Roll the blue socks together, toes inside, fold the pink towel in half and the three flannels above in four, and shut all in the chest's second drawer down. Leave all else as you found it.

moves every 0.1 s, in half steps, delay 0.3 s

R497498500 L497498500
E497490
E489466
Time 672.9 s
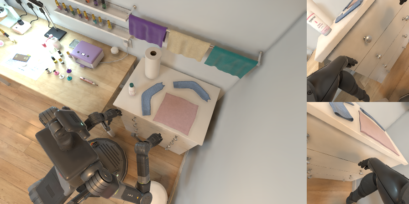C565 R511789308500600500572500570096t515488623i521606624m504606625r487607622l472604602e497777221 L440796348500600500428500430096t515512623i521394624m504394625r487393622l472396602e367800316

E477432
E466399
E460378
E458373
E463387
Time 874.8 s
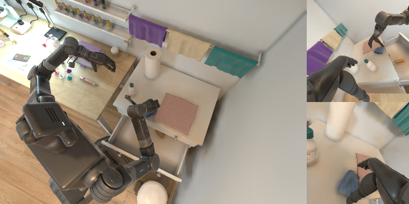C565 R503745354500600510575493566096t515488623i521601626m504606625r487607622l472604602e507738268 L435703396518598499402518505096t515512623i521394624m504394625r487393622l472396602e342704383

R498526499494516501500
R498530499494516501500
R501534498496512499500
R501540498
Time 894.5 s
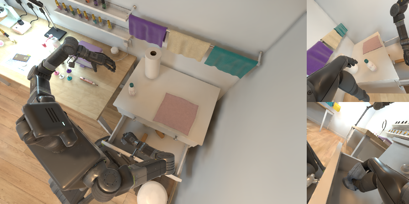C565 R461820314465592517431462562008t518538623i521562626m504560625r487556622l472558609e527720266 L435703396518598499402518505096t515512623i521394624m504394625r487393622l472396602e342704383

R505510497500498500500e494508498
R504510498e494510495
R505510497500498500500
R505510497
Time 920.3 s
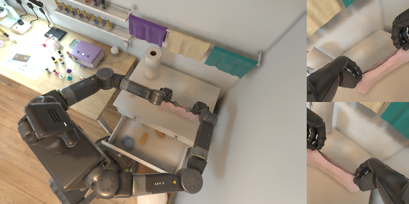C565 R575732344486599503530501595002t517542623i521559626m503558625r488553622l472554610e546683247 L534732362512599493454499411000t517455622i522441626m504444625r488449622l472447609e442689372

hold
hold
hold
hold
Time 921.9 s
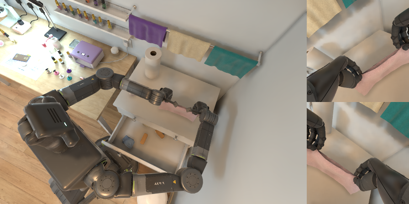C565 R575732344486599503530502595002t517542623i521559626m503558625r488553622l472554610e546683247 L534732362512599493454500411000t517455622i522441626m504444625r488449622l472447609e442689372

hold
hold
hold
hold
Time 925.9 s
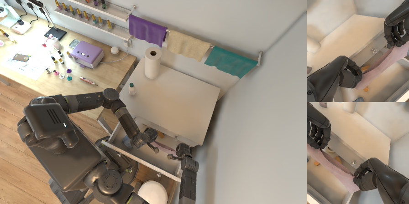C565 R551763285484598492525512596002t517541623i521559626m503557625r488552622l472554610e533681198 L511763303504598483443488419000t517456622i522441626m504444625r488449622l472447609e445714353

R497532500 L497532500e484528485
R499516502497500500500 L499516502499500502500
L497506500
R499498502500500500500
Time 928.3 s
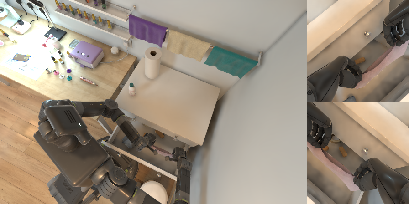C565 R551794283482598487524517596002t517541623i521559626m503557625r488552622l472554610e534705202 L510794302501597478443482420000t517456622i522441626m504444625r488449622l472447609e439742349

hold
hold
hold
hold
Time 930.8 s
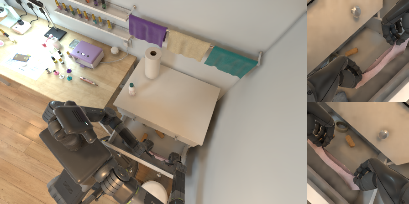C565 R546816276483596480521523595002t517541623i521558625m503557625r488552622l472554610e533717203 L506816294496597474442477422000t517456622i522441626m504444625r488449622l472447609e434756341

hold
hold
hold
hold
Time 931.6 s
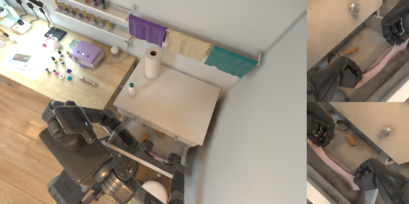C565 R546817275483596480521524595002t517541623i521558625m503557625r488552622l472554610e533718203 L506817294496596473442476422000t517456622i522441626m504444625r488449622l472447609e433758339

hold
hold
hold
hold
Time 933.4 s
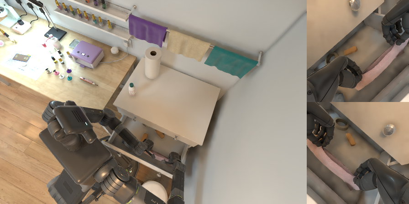C565 R547821278482596479521524595002t517541623i521558625m503557625r488552622l472554610e533722206 L507820296497596473442476422000t517456622i522441626m504444625r488449622l472447609e432758340

R501508508 L501506508
R502506510 L501508508
R504506508 L504508508501500498500
R504508508501500498500 L504508508
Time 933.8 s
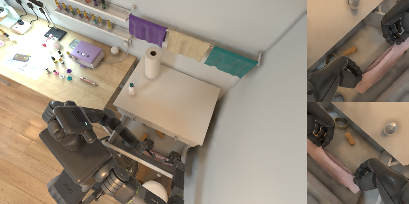C565 R548823279482596479521524595002t517541623i521558625m503557625r488552622l472554610e533724207 L508822297496596474442476422000t517456622i522441626m504444625r488449622l472447609e433758339

R502508507 L502506507
R501508508 L501506508
R501506508 L502508510501498498500
R501506508 L502508510
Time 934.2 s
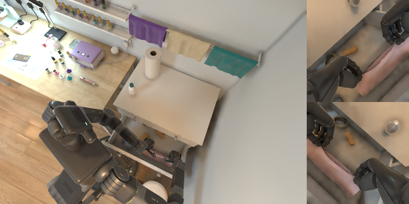C565 R549824281482596480521524595002t517541623i521558625m503557625r488552622l472554610e533726209 L508824299496597474442477422000t517456622i522441626m504444625r488449622l472447609e433758339

R502506507503500500500 L502506507
R504506508 L502506507
R504506508 L502508510
R502506510 L502508510501500498500
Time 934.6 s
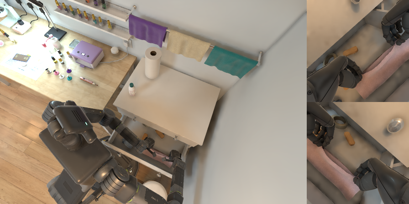C565 R549826282482596480521524595001t517541623i521558625m503557625r488552622l472554610e533728210 L509826301497597475442478422000t517456622i522441626m504444625r488449622l472447609e432758339

R501506508 L501506508
R502506510 L501506508
R502506510 L501506508
R504506508501500498500 L504506508
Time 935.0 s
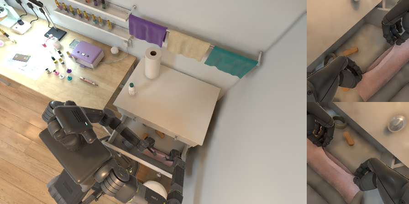C565 R550828284482597481521522595001t517541623i521558625m503557625r488552622l472554610e532730212 L510828302497597475442478422000t517456622i522441626m504444625r488449622l472447609e433758339

R502506507 L504506508501502498500
R501506508503500500500 L504506508
R501506508 L501508508501500498500
R504506508 L502506510
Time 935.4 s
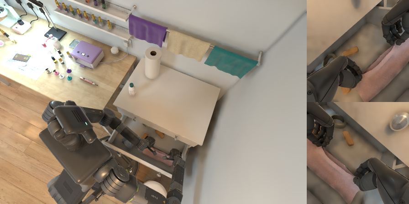C565 R551830285483597482521522595001t517541623i521558625m503557625r488552622l472554610e532731213 L510830304498597475442479421000t517456622i522441626m504444625r488449622l472447609e432758339

R504506508501500498500 L502506507501500498500
R502506510 L504506508
R501506508503500500500 L501506508504500498500
R501506508 L502506510
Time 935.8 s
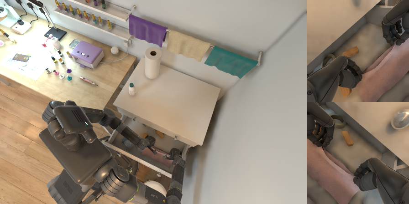C565 R551831287483597483521521595001t517541623i521558625m503557625r488552622l472554610e532733215 L511831305498597476441480422000t517456622i522441626m504444625r488449622l472447609e433758339

R502506507503500500500 L501506508503500497500
R504506508503500497500 L501508508
R504506508504500498500 L501508508501500498500
R502506510 L502506510503500500500
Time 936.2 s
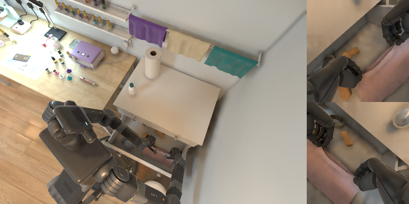C565 R552833289483597484521519596001t517541623i521558625m503557625r488552622l472554610e531735216 L512833307499598478441482421000t517456622i522441626m504444625r488449622l472447609e433758339

R502506507503500500500 L504504508503500497500
R501504508 L504506508503500497500e507496501
R501506508 L502506510503500497500
R502506510503500500500 L502506510
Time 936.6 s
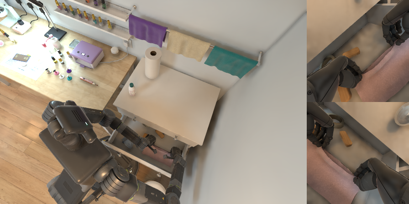C565 R553835290483598486522517596001t517541623i521559625m503557625r488552622l472554610e531737218 L513835309500598479441483421000t517456622i522441626m504444625r488449622l472447609e433758338

R502506510504500498500 L502506510503500500500
R504504508 L501506508503500500500
R502504510 L502506507503500497500
R504506508503500500500 L501506508
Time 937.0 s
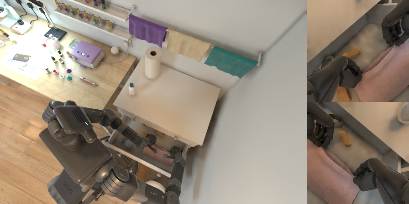C565 R554836292483598488522516596001t517541623i521559626m503557625r488552622l472554610e531738219 L514836311502598481441485421000t517456622i522441626m504444625r488449622l472447609e434757339

R501506508 L501506508501500498500
R502504504 L502502507501500498500
R499500504501500498500
R499498502
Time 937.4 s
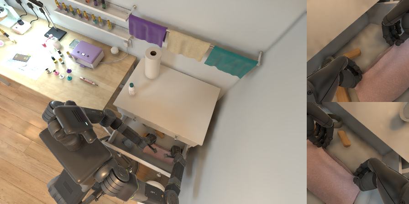C565 R554838294484598490522514597001t517541623i521559626m503557625r488552622l472554610e530740221 L514838312503598482441487421000t517456622i522441626m504444625r488449622l472447609e434757338

hold
hold
R499500502503500500500 L499502502501500498500
R500502503t502524489 L500504503503500497500
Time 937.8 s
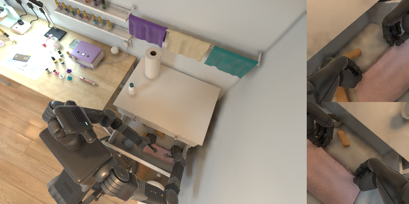C565 R555839295485598491522512597001t517541623i521559626m503557625r488552622l472554610e529741222 L515838313503598483441488421000t517456622i522441626m504444625r488449622l472447609e434757338

R502502507506500499500t501516493i499489495m501496498r500504500l500503500 L501504506504500498500t500487494i499512495m500504498r500496500l500497500
R504498508506500499500t499503498i499495498m501499499r500506500l500505500 L502500507504500498500t499499499i499506498m500501499r500494500l500495500
R502498507506500499500t498488502i500506500m501507501r500512500l500509500 L501498508505500497500t498514502i499495499m500492500r500488500l500489500
R501496506504500498500t498492502i500501500m501503501r500506500l500506500 L502498507t497510502i499500499m500497500r500495500l500494500
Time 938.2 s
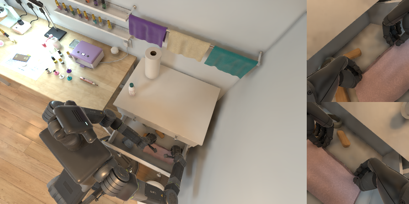C565 R555839295485598492522511597001t517541623i521559626m503557625r488552622l472554610e529741222 L515839313504599484440489420000t517456622i522441626m504444625r488449622l472447609e434758337

R501494506t498486501i500507500m500508500r500508500l500509500 L501496506503500497500t497515502i500493500m500493501r500492500l500493500
R500490503t499486500i500510500m500510500r500509500l500511500 L499492502t498518501i500490501m500490501r500491500l501491500
R500480500t500487500i500512500m500512500r500512500l500512500 L497482500t499520499i500487500m500487500r500488500l500490500
R497470497t500493500m500507500l500509500 L498470499t500509500i500491500r500490500l500490500
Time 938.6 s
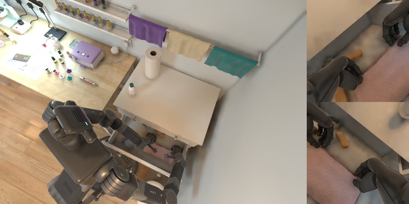C565 R556839296485599495522508597013t515534624i521562625m504562626r488562622l472562610e528743222 L516839315506599487440493420010t516464624i521440625m504439625r488439622l472438609e434758337

R497456495i500503500 L497458495t501501500
R492448491 L493448489r500498500
R488440480 L489440478t501498500
R482438468 L484438469
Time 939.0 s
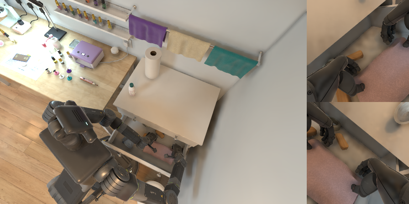C565 R556836296486599496522507597039t515520624i521574625m504574625r488573622l472575610e529741220 L516836315506599487440493420042t514484624i521427625m504427625r488427622l472427609e433758339

R478438454 L478438454
R475444449 L474446446
R473456447 L474456446
R477466456 L478470454
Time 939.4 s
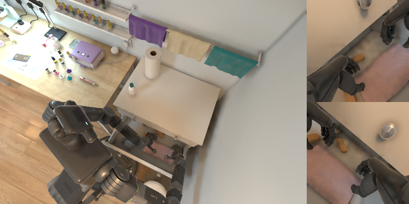C565 R554825293486599496522507597040t515519624i521574625m504574625r488575622l472577610e531732212 L514825311507599487440493420041t515481624i521426625m504425625r488425622l472424609e432757342

R485482475 L486482473
R492492491
hold
R499498502
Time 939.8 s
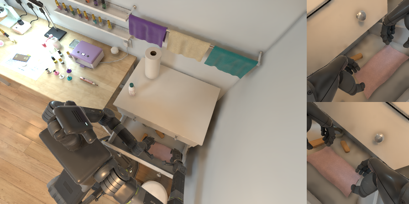C565 R550817283486599496522507597040t515519624i521574625m504574625r488575622l472577610e531721203 L509817301507599487440493420041t515481624i521426625m504425625r488425622l472424609e431759340

hold
hold
hold
R499498502 L500500500
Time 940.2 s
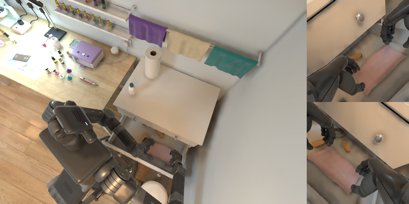C565 R549816281486599496522507597040t515519624i521574625m504574625r488575622l472577610e531719202 L509816300506599487440493420041t515481624i521426625m504425625r488425622l472424609e431759339

hold
hold
R499498502
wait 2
R499482502t500498500i500502500m500502500r500502500l500502500 L499484502t500502500i500498500m500498500r500498500l500498500
R499466502 L499466502
R500444503503500500500m500502500 L500444503501498498500t500501500l500498500e513488513
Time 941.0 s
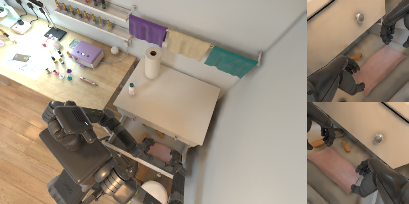C565 R549816281486599496522507597040t515519624i521574625m504574625r488575622l472577610e531720202 L509816300506599487440493420041t515481624i521426625m504425625r488425622l472424609e431759339

R499430504 L499430504e517484514
R501410506503502500500 L502410507501498498500e520480516
R501396508503502500500 L502396510501498498500e523478516
R501386511503502500500 L503386513e529472515
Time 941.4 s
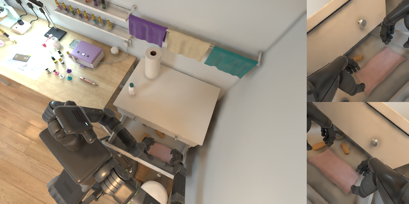C565 R549809282486599497522506597044t514518624i521576625m504576625r488576622l472579610e532716200 L509809300507599487441494420044t515483624i521424625m504424625r488423622l472421609e432758341

R500388516503502500500t501498500i500502500m500502500r500502500l500502499 L501388514503498497500t500502500i500498500m500498500r500498500l500498500e536460522
R502386517506502499500 L503386515504498495500e551436536
R501390518510502500500 L502390520507498495500e560416543
R501390524514502499500t500499500 L501388524511498493500e562400548
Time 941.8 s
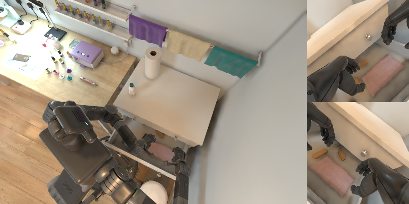C565 R550789283486599499523504597044t514517624i521576625m504577625r488577622l472579610e532703196 L509789302508599488442495419044t515483624i521424625m504423625r488423622l472421609e436754344

R499390530517504498500 L499390530513496490500e556394545
R498390537518504497500 L498390537516496487500e552376547
R497390542521506496500t500499500i500501500m500501500r500502500l500501500 L497392542517494488500t500501500i500499500m500499500r500499500l500499500e545356549
R498396547521504496500 L498396547517494488500e533348545
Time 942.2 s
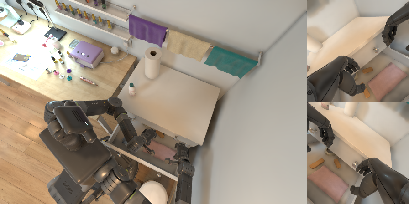C565 R550767287487599506525497597048t515516624i521578625m504578625r488578622l472581609e530692193 L510767306513599494443502418048t515484624i521422625m504422625r487422622l472419609e446739353

R499402548521504496500 L498402547517496488500t500501500i500499500r500499500e519362534
R500406554524504496500 L500404554519498487500e505376532
R499412558525504495500 L499410558521498486500e494392526
R497414567526502493500 L500412567523496485500e483406530
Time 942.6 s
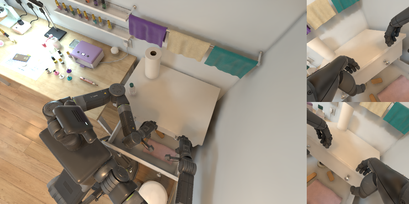C565 R550747296490597520528484595049t515515624i521579625m504579625r488580622l472582609e528685191 L510747315522597506447517417049t515485624i521421625m504421625r487421622l472419610e455713362

R498416573528502491500 L499416571523496485500e475420531
R498418578526502493500 L501420575521498486500e468434536
R501418581526504493500e535566552 L503420579523498485500e463434537
R502422584526504493500 L504424581523498485500e457414527
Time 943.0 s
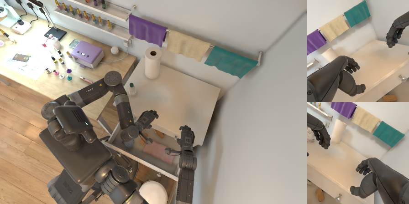C565 R551729308494593536528467590049t515515624i521579625m504579625r488580622l472582609e530689193 L511729327531593520451534420050t515485624i521421625m504421625r487421622l472419610e454691369

R503422585528504491500 L506422585523496485500e450396521
R503426582528502491500 L506424582523496485500e449412518
R507424580528502491500 L506424582523496485500e451438519
R509424582525502492500 L509426582523498485500e451456522
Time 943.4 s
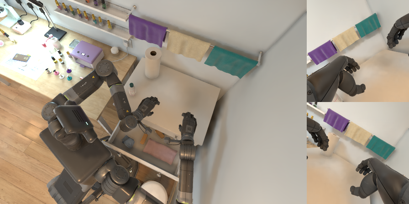C565 R552714325499585552528450582049t515515624i521579625m504579625r488580622l472582609e537702203 L512714343540585534456550425050t515485624i521421625m504421625r487421622l472419610e446677376

R511424581525504492500 L511426581521498486500e452462521
R511426578523504493500 L514426578520498488500e456470519
R512426577523502490500 L514424578520498488500e458474517
R513426580523502490500 L515426579521498486500e459476516
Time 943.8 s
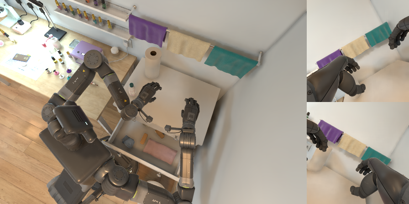C565 R554699342504575566526436572049t515515624i521579625m504579625r488580622l472582609e543712220 L515699360547575547463565433050t515485624i521421625m504421625r487420622l472419610e436662380

R516428582523502490500 L516428582521498486500e460478514
R516430582522502492500 L517430581520500488500e468496518
R517430581522502492500 L517432581520500488500
R517430583523504490500 L519432582520498488500
